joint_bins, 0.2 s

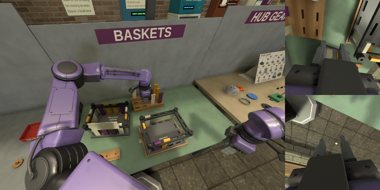R joints 143 57 42 125 84 91 131, 409 -234 1052, 0 0 -100, 97 -25 0, 38. L joints 120 43 51 96 -45 -85 19, 534 229 1000, 1 1 -100, -74 -67 -1, 34. Torso joints 791. Base. Camera 123 36 1510, 63 31 -71, 45 -90 0

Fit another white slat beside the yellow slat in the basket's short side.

128 128 128 128 128 128 128 103 119 129 130 100 130 125 105 92 128 128 128 128
